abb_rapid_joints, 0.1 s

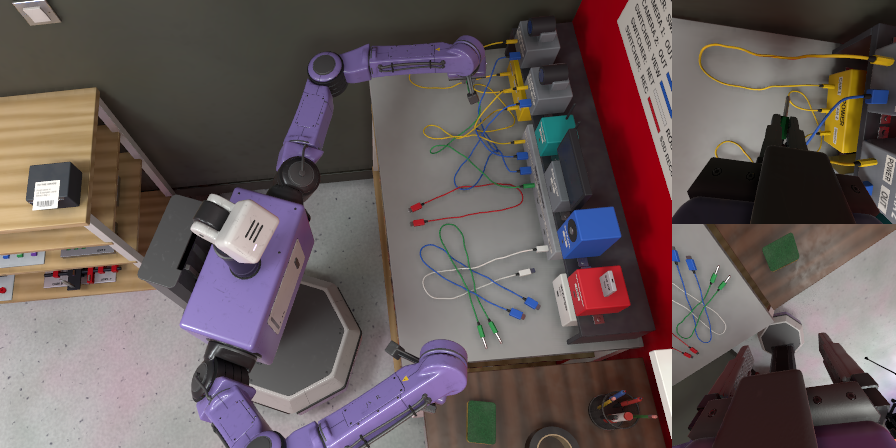R joints 139 26 67 81 90 121 -172, 489 -114 306, 0 0 -100, 0 -100 0, 94. L joints 68 99 120 85 -74 -107 125, 390 720 130, 8 38 -92, 96 23 18, 12. Torso joints 686. Base. Camera 422 -269 1528, -17 32 -93, 95 30 -7
T_ROB_R: MoveAbsJ [138.8,26.0,66.5,81.4,90.3,121.4,-172.4], vmax, fine, tool0;
T_ROB_R: g_MoveTo 94.0;
T_ROB_L: MoveAbsJ [68.5,98.8,119.5,84.6,-74.0,-107.1,124.8], vmax, fine, tool0;
T_ROB_L: g_MoveTo 11.6;
Set_torso [685.7];
Set_base [0.0,0.0,0.0];

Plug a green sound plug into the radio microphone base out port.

T_ROB_L: MoveAbsJ [70.0,101.4,120.6,94.5,-72.3,-107.2,113.3], vmax, fine, tool0;
T_ROB_L: g_MoveTo 6.3;
